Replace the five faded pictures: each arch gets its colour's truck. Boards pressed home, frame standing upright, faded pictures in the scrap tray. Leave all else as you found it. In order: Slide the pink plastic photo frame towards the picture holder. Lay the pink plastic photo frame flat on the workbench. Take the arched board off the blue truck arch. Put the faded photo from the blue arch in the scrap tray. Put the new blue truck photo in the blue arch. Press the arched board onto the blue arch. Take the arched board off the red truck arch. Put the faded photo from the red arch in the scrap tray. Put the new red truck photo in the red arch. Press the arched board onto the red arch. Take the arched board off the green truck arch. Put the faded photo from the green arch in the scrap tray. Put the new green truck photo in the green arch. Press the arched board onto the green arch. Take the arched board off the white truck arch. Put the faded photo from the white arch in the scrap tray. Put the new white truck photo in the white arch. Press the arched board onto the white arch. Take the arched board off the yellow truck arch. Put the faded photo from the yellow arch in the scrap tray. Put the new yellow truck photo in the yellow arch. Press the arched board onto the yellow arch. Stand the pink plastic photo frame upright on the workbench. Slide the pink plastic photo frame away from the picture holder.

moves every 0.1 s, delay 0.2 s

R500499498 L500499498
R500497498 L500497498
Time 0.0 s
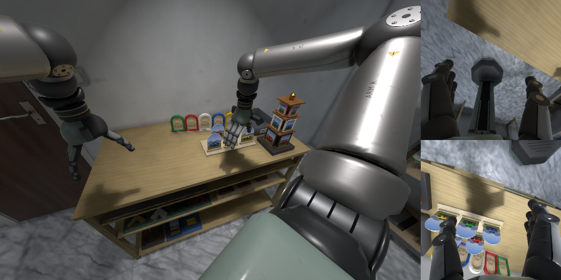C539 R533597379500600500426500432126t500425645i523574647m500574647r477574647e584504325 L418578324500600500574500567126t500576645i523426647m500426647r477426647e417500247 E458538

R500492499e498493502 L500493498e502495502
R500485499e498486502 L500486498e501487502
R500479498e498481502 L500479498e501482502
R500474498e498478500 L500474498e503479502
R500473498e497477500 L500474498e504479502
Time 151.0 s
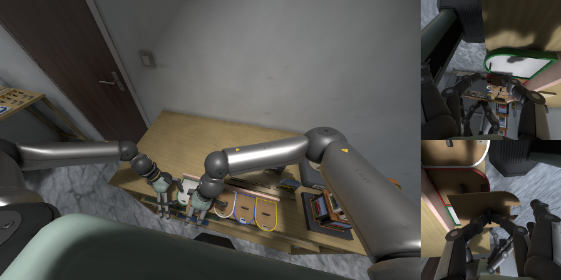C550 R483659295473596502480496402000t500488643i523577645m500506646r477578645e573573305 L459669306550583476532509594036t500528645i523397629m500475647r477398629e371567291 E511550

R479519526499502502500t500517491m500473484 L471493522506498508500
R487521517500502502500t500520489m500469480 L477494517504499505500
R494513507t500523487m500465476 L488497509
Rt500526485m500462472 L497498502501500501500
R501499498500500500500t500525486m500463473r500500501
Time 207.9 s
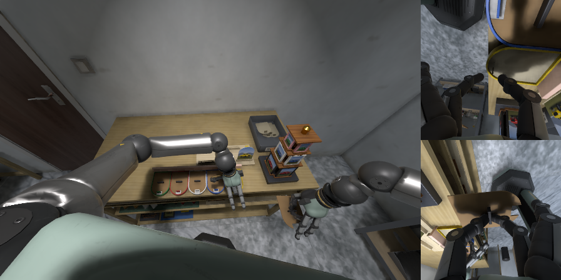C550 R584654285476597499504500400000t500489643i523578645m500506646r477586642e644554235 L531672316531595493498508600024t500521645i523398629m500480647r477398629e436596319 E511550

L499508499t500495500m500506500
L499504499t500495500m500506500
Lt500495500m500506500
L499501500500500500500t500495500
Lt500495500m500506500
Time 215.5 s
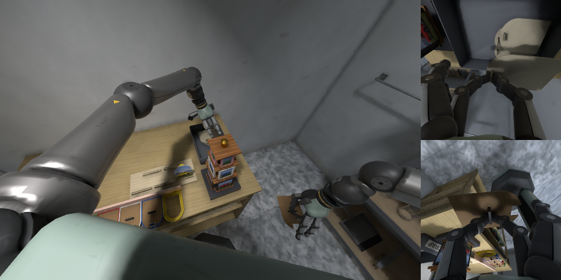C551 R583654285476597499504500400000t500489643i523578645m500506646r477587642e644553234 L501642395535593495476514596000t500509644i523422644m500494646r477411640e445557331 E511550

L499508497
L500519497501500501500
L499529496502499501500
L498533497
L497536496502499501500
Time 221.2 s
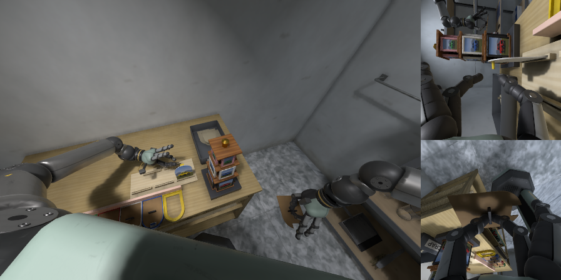C550 R584654285476597499504500400000t500489643i523578645m500506646r477587642e645553235 L454651339598514487486599501027t500523644i523398629m500479646r477401632e376588285 E511550

L514502497t500496500m500504500
Lt500496500m500504500
Lt500496500m500504500
L500499499t500496500m500504500
Lt500496500m500504500
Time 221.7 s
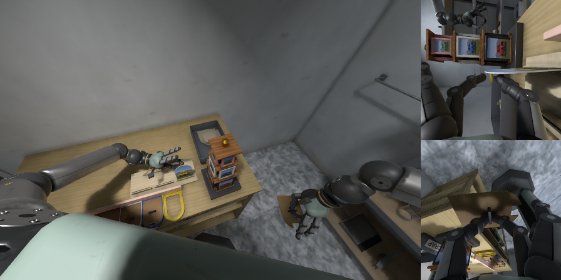C550 R584654286476597499504500400000t500489643i523578645m500506646r477587642e645553235 L463653337598514490486599501016t500518644i523398629m500484646r477398629e376592282 E511550

Lt500496500m500504500
Lt500496500m500505500
Lt500496500m500505500
Lt500496500m500505500
Lt500496500m500502500
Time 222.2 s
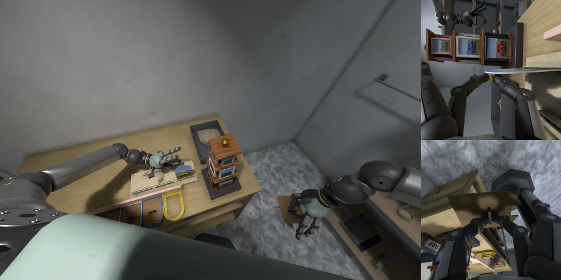C550 R584654285476597499504500400000t500489643i523578645m500506646r477587642e645553235 L463653337598514490486599501005t500512644i523398629m500490646r477398629e376592282 E511550

Lt500499499m500504498
L500496499t500496498i500504504m500509495r500503502
L500492499t500493496i500506505m500514493r500506505
L500488499i500506505m500512494r500507505
L500486499i500506505r500506505
L500483498t500493497i500506505r500506505
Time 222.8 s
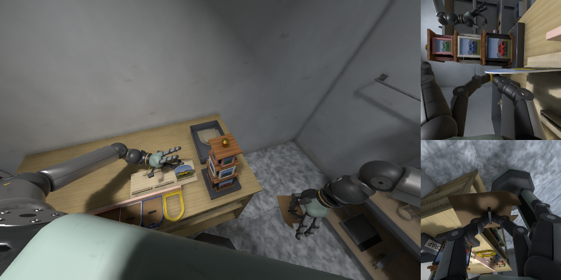C550 R584654285476597499504500400000t500489643i523578645m500506646r477587642e645553235 L463651337598514490486599501000t500510644i523400632m500493646r477400632e375592281 E511550

L499483499i500507505r500507504
L499488499i500506504r500507505
hold
Li500504503r500507504
Li500505503r500505503
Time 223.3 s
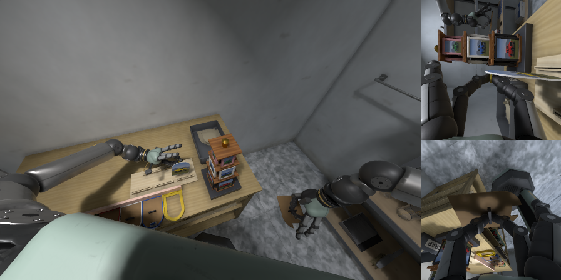C550 R584654285476597499504500400000t500489643i523578645m500506646r477587642e645553235 L463644337598514490486599501000t500509644i523410639m500494646r477410639e372589279 E511550

L500495499
L500475499i500501500r500503501
L500458499i500501500
L500467498i500502501r500502501
L500487498i500504502r500504502
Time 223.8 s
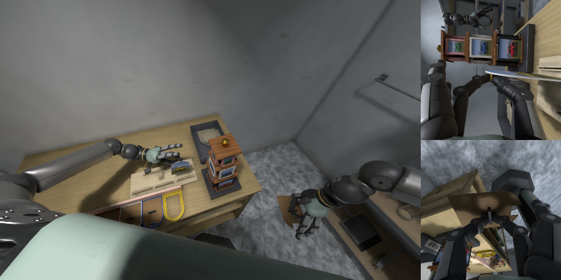C550 R584654285476597499504500400000t500489643i523578645m500506646r477587642e645553235 L463639337599514490486599501000t500509644i523416642m500494646r477416643e371587277 E511550

hold
hold
Li500503501
Rm500480489
B499502501
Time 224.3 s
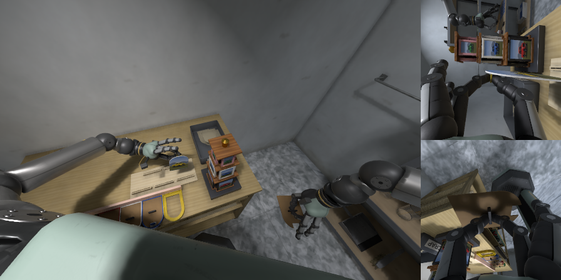C550 R584654286476597499504500400000t500489643i523578645m500506646r477587642e645553235 L463631337598514490486599501000t500509644i523418644m500493646r477421645e368583276 E511550

Li500502501r500501500 B494509506
B487518514
B480527521
B475536527
B469543532
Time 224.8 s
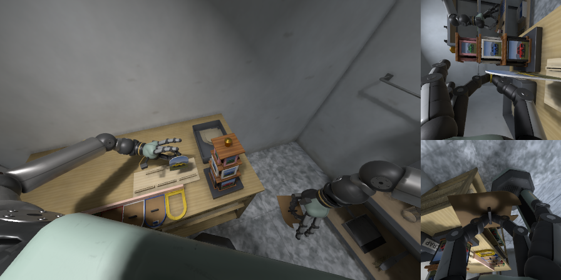C551 R583654285476597499504500400000t500489643i523578645m500507646r477587642e642553234 L462631337598514490486599501000t500509644i523422645m500493646r477423645e366583275 E511550

B466547536
B463551539
B462552540
B461552540
B462551540
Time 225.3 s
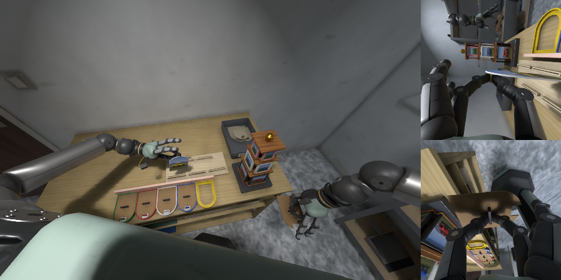C550 R584654285476597499504500400000t500489643i523578645m500507646r477587642e645553234 L463631337598514490486599501000t500509644i523422645m500493646r477423645e368583275 E511550

B466547536
B469543533
B474536527
B480528522
B486519515
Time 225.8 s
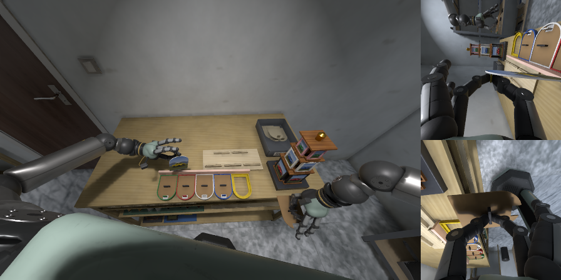C550 R585653286477597499504500400000t500489643i523578645m500507646r477587642e646553235 L463631337599514490486599501000t500509644i523422645m500493646r477423645e369583276 E511550

B493510508
hold
hold
hold
hold
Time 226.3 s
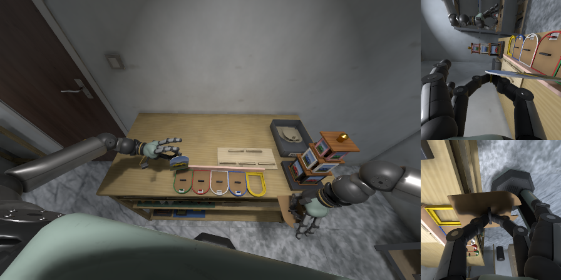C550 R585654286476597499504500400000t500489643i523578645m500507646r477587642e646553236 L464631338599514490486599501000t500509644i523422645m500493646r477423645e369583277 E511550

hold
hold
hold
hold
hold
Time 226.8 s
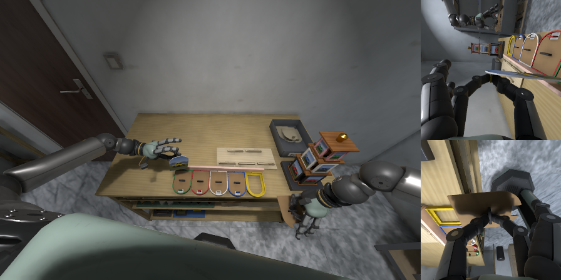C550 R584654285476597499504500400000t500489643i523578645m500507646r477587642e645553235 L463631337598514490486599501000t500509644i523422645m500493646r477423645e368583276 E511550

hold
L509503488503501501500
L519507477506501503500
L529510469513503506500
L536512464521506509500
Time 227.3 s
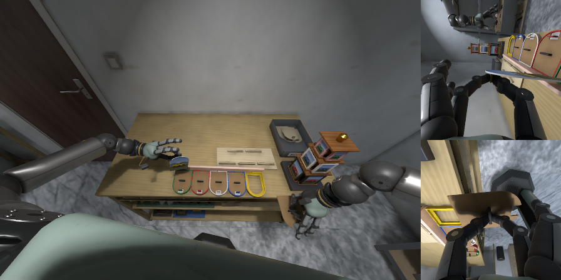C550 R584654285476597499504500400000t500489643i523578645m500507646r477587642e645553235 L464632336598515489486599503000t500509644i523422645m500493646r477423645e368583275 E511550

L540513464524507510500
L543514466524508510500
L545514470523510510500
L547515473523511510500
L548515477522512510500
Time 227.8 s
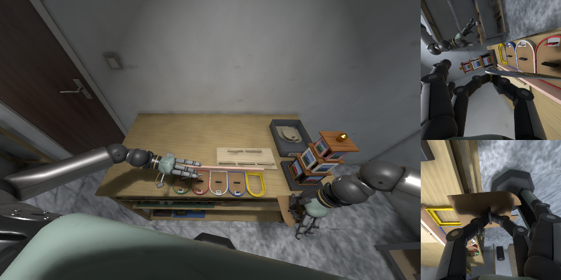C550 R584654286476597499504500400000t500489643i523578645m500507646r477587642e645553235 L484639318594533488474588539000t500509644i523422645m500494646r477423645e368585274 E511550

L550515479522513510500
L551515484521514510500
L552516488520514510500
L554515493520515510500
L554515496519516510500
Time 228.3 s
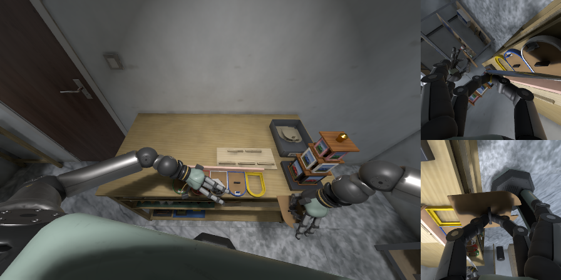C550 R584654286476597499504500400000t500489643i523578645m500507646r477587642e645553235 L510649306582555485474559577000t500509644i523423645m500494646r477423645e384601285 E511550

L554514501518517510500
L555514503518519509500
L554514507516518509500
L550513509513515508500
L543510510508510505500
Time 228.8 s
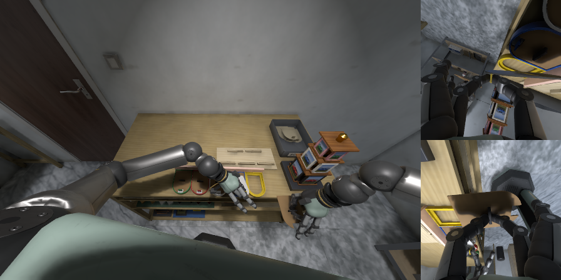C550 R584654285476597499504500400000t500489643i523578645m500507646r477587642e644553235 L540658305566573485495524597000t500509644i523423645m500493646r477423645e419611304 E511550

L530508508
L516504504
hold
hold
hold
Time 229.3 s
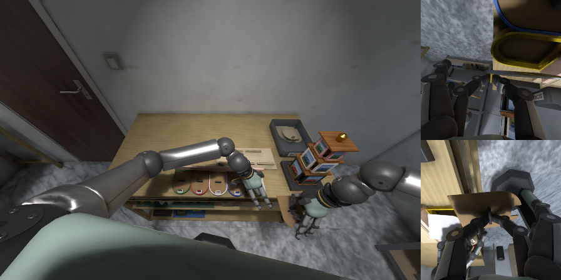C550 R583654285476597499504500400000t500489643i523578645m500507646r477587642e644553235 L559664310557580484509512599000t500509644i523423645m500493646r477423645e444608311 E511550

hold
hold
hold
L498499500
hold
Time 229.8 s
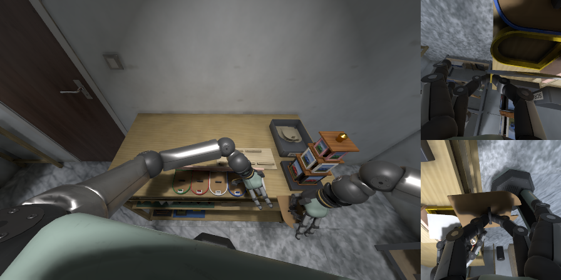C550 R584654285476597499504500400000t500489643i523578645m500507646r477587642e644553235 L560664310558580485509512599000t500509644i523423645m500493646r477423645e445608311 E511550

L498499500
hold
hold
L499506501503500500500
L499512503504500500500
L499513503503500500500
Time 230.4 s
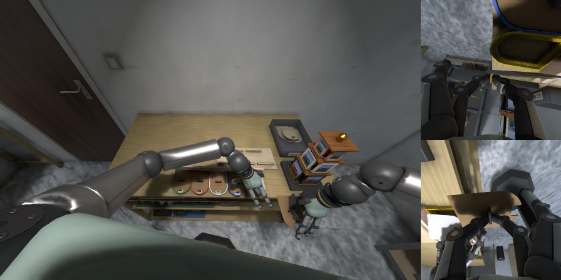C550 R584654285476597499504500400000t500489643i523578645m500507646r477587642e644553235 L559664311558580485509512599000t500509644i523423645m500493646r477423645e444608311 E511550

L499511502
L500508503499500499500
L499505505498500499500
L498506505498500500500
L496509503498500500500
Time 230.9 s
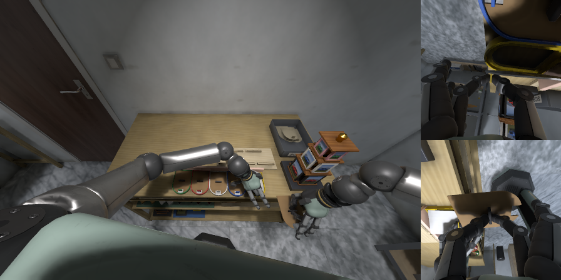C550 R584654285476597499504500400000t500489643i523578645m500507646r477587642e644553235 L560670313558581487509509599000t500509644i523423645m500493646r477423645e444609310 E511550

L496510500
L496509499
L497509499
L497509498
L496505497501500500500
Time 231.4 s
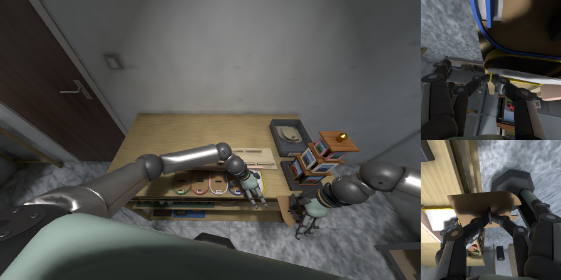C550 R584654285476597499504500400000t500489643i523578645m500507646r477587642e644553235 L559675314558580485509512599000t500509644i523423645m500493646r477423645e444610309 E511550

L495504495502500501500t500495498m500510496
Lt500494498m500512495
L496504496
hold
hold
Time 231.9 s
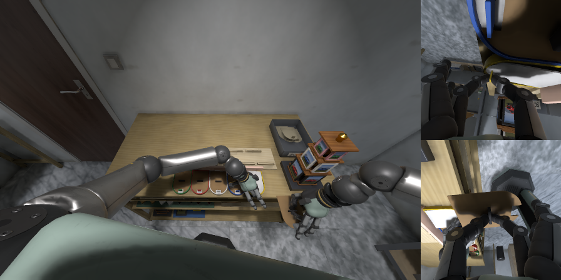C550 R584654285476597499504500400000t500489643i523578645m500507646r477587642e644553235 L558676314558580487509509599000t500509643i523423645m500493646r477423645e443611308 E511550

L497500497
L497496498
L498491498
L499487499t500495498m500509496
L499490499
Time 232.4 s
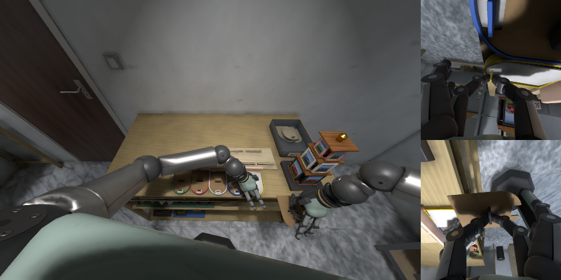C550 R584654285476597499504500400000t500489643i523578645m500507646r477587642e644553235 L557675313558581487509510599000t500509644i523423645m500493646r477423645e442611308 E511550

Lt500494498
Lm500510496
hold
Lt500493497m500511495
L500499499499499499500m500512495
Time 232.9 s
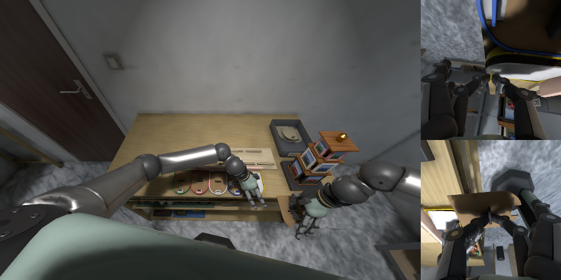C550 R584654285476597499504500400000t500489643i523578645m500507646r477587642e644553235 L557673313558581487509510599000t500509644i523423645m500493646r477423645e442610309 E511550

L502500499498498499500t500492497
L502502502498499499500
L502502505498500499500
L501502504498500500500
L501503502498500500500
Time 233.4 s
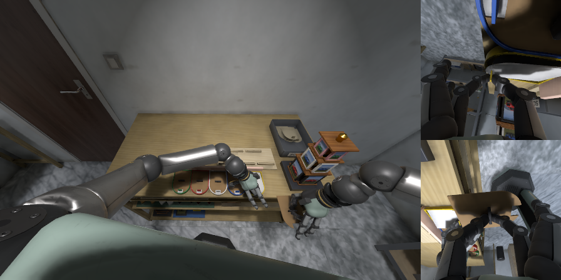C550 R584654285476597499504500400000t500489643i523578645m500507646r477587642e644553235 L558673313559580485507513599000t500509644i523423645m500493647r477423645e443610309 E511550

L501503501
L501503500
L499505499
L497507498
L496505496501500500500
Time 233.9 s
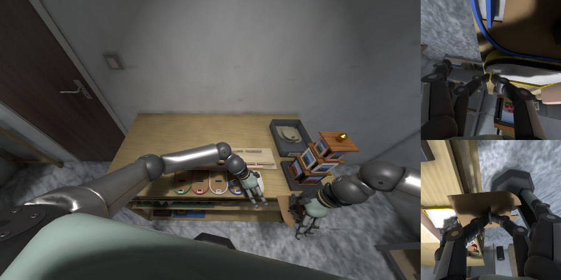C550 R584654285476597499504500400000t500489643i523578645m500507646r477587642e644553235 L559675315559579483508515599000t500509644i523423645m500493647r477423645e445610309 E511550

L496503495
L497502496501500500500
hold
hold
L498501498t500497498m500506497
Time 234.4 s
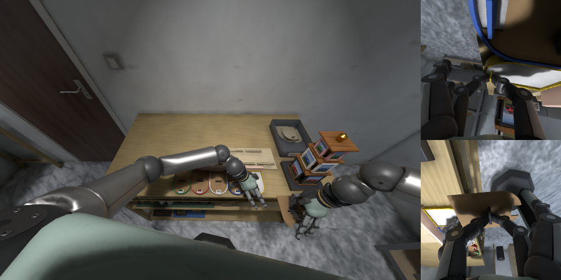C550 R584654285476597499504500400000t500489643i523578645m500507646r477587642e644553235 L558677314559579485507513599000t500509644i523423645m500493647r477423645e443611308 E511550

L498500498t500499500m500501500
Lt500501500m500499500
hold
Lt500501500m500498500
Lt500501500m500498500
Lt500505500i500498499m500493500r500498499
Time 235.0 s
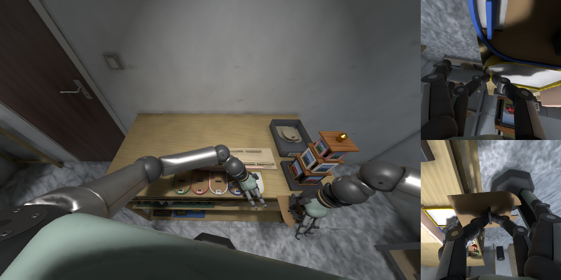C550 R584654285476597499504500400000t500489643i523578645m500507646r477587642e644553235 L558677314559579485507513599000t500511645i523423645m500493647r477423645e443611308 E511550

Lt500511500i500487493m500488500r500488493
Lt500516500i500483490m500483500r500486492
L499499498t500519500i500483489m500479501r500486492
L498494498t500518500i500487491m500480501r500485490
R498500501 L497487500t500515500i500490493m500493501r500488492
R491502511499500500500 L491481503501500502500t500503500m500503500
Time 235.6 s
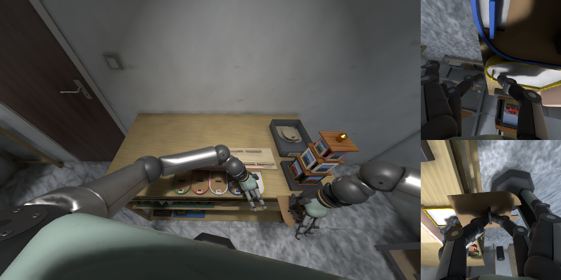C550 R584654285476597499504500400000t500489643i523578645m500507646r477587642e644553235 L558676313559579485508513599030t500524644i523406636m500476646r477409637e443611308 E511550

R484505523 L482479505503499504500t500495501i500497497r500496496
R476508535498501501500 L469483509505498507500t500492501m500505500
R471509543496502501500 L459488511506498510500i500497497r500499499
R470508545496502501500 L457490512507499512500t500496500
R470509545496502501500 L457491511507499512500i500496496
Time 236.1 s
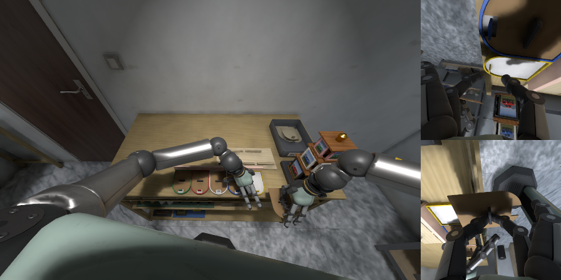C550 R576657297475597497503497400000t500489643i523578645m500507646r477587642e641554249 L548668317553584490505508600035t500528645i523401632m500476646r477399630e438607311 E511550

R470511545497501501500t500512494e467506552 L463493509506499509500i500496496
R471514542497501501500e464508548 L472495507503499506500e487486508
R478518532498501501500t500516492m500475486 L483497504e493489507
R486520520499501500500t500515493i500499501m500476487
R494514508t500515492m500475486 L500499498500500501500
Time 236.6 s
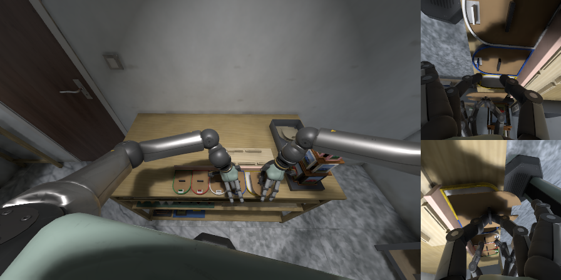C551 R561664321473596490500489401000t500489643i523578645m500507646r477587642e625557278 L529664322539592500502499600031t500525645i523400632m500477646r477398629e429600315 E511550

Rt500515493i500498501m500476487r500501499
R500499498t500512494i500499500m500480489
Rr500502499
hold
Ri500501500
